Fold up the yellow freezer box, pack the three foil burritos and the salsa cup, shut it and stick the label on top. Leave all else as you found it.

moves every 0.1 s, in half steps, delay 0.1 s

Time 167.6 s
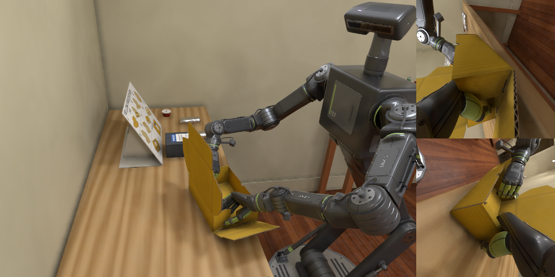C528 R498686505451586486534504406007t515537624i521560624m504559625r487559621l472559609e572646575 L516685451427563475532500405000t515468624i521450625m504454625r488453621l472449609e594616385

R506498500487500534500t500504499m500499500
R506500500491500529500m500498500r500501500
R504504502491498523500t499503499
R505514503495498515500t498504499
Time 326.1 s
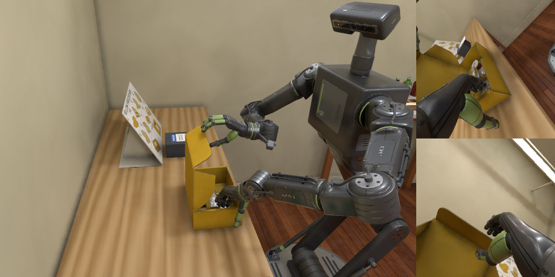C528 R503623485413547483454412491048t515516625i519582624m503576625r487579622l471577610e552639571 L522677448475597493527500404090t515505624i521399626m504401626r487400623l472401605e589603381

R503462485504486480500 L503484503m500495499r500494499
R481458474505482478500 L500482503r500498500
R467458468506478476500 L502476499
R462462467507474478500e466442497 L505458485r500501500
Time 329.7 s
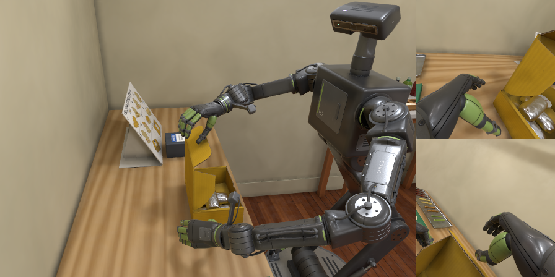C528 R488615468453579460440439449047t515515625i521578625m503578625r487578622l472580609e539617572 L496672432502564577600501497096t515512623i521394624m504393625r487393622l472396602e592620384

L511524556486518502500
L519518550490514501500
L522510539496508501500
L517504523
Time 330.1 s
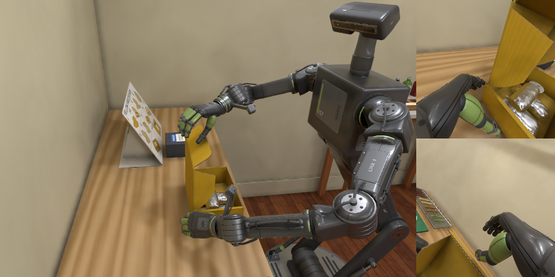C528 R488615468453579460440439449047t515515625i521578625m503578625r487578622l472580609e539617572 L500678444511570570599500484096t515512623i521394624m504393625r487393622l472396602e588622388

hold
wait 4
L503496503
R504498502
hold
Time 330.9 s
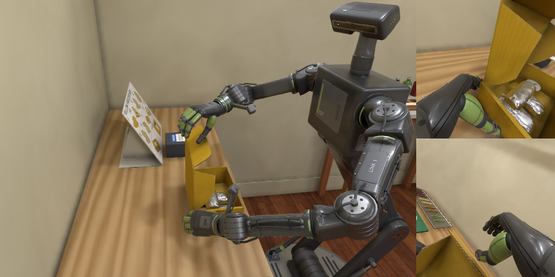C528 R488615468453579460440439449047t515515625i521578625m503578625r487578622l472580609e539617572 L500679444511570570599500484096t515512623i521394624m504393625r487393622l472396602e588622388

hold
R503498503
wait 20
R508512504
R515526505500502500500
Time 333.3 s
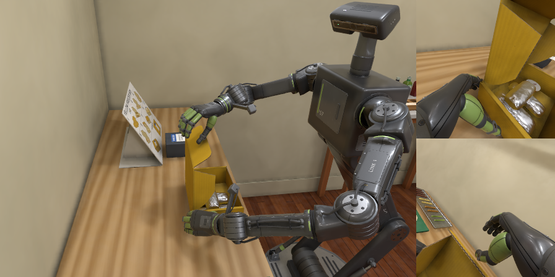C528 R489615468453579460440439449047t515515625i521578625m503578625r487578622l472580609e540618572 L500679444511570570599500484096t515512623i521394624m504393625r487393622l472396602e588622388

R522528507
R531526508
R536526509e512518511
R539528509e513520512
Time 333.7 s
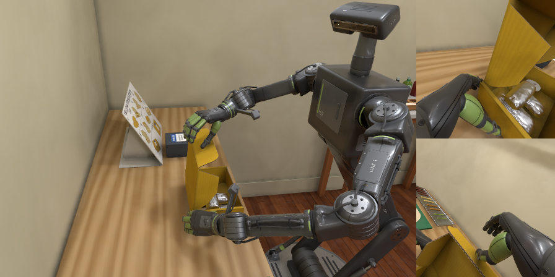C528 R494621469453579461439439450045t515518624i521578625m503578625r487578622l472580609e542623574 L500678444511570570599500484096t515512623i521394624m504393625r487393622l472396602e588622388

R541530508t500497500e516524510
R542532506t500496500e518528509
R541534508t500495500e519530507
R538538507t501494500e521530509
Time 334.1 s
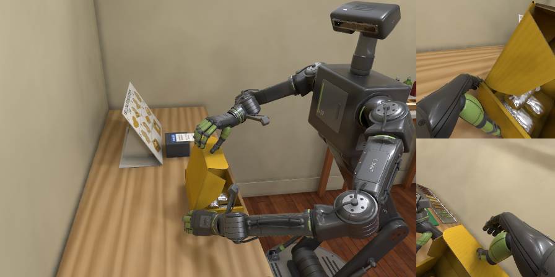C528 R502626471453579461439438450044t514519624i521578625m503578625r487578622l472580609e545627576 L500678444511570570599500484096t515512623i521394624m504393625r487393622l472396602e588622388

R536542506t501493501e521530509
R532546507t501492501e523530509
R528548505e525530511
R524550506e526530509
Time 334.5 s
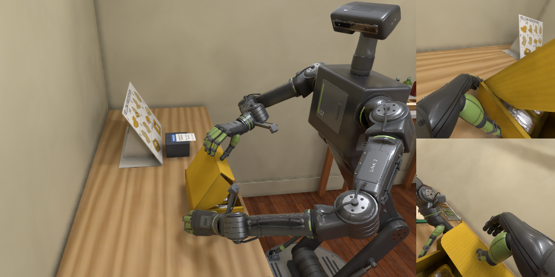C528 R511635472453579461439439449047t515516624i521578625m503578625r487578622l472580609e550634578 L501678444511570570599500484096t515512623i521394624m504393625r487393622l472396602e588622388

R521552506e528532508
R517552504e528530508
R514548504t498499500e525526508
R512548505t499505500i500498500m501499500r500494500l500494500e525524508
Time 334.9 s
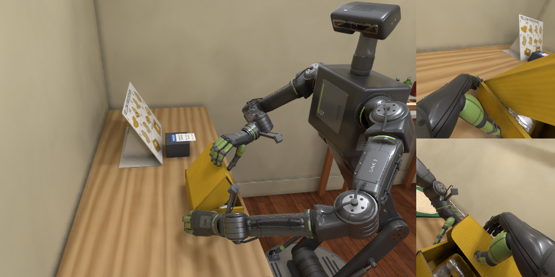C528 R515645473453579461439439449051t516512625i521578625m503578625r487578622l472580609e555639579 L500679444511570570599500484096t515512623i521394624m504393625r487393622l472396602e588622388

R512546505t499512499i500495500m501497500e524522506
R510542505t500519498i500491499m500495499e522518505
R503526503t500513498i500493499m500497499e513510502
Rt499503500i500496500m500501500
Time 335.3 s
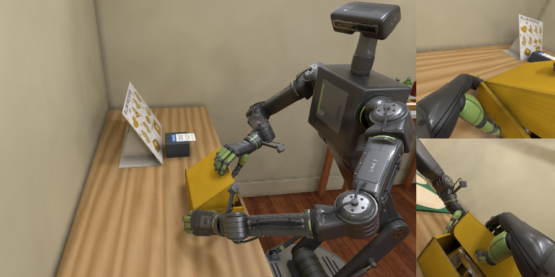C528 R518655473453579460439439450041t517519624i521577625m504574625r487573622l472574609e560644581 L501678444511570570599500484096t515512623i521394624m504393625r487393622l472396602e588622388

Rt498500500i500498500m500502500
Rt498500500
Rt498499500i500499500
Rt498498500m500501500
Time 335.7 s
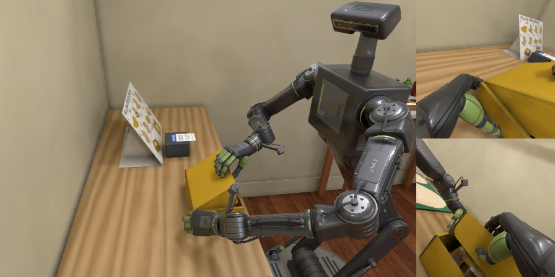C528 R518655473453579460439439450043t517518624i521576625m504575625r487573622l472574609e560644581 L500678444511570570599500484096t515512623i521394624m504393625r487393622l472396602e588622388

Ri500501500
Rt497498500
hold
Rt497499500
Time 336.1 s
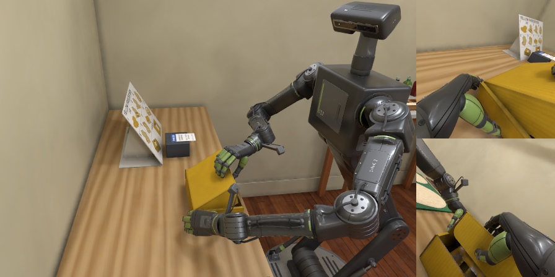C528 R518655473453579461439439450046t517516624i521577625m504576625r487573622l472574609e560644581 L500678444511570570599500484096t515512623i521394624m504393625r487393622l472396602e588622388

Rt497499500
hold
Rm500501500
hold
